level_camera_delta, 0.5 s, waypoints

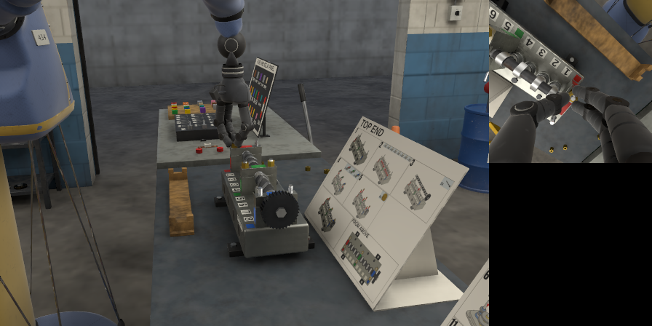R -33 333 1218, 1 100 0, -70 1 71, 3, tips 0 -13 176, 15 12 177, -15 13 178. Base. Camera 513, -1 31 95, 100 2 0

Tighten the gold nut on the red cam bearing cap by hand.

R496500499501610501497t500506497i500497499m500494498 B500500500
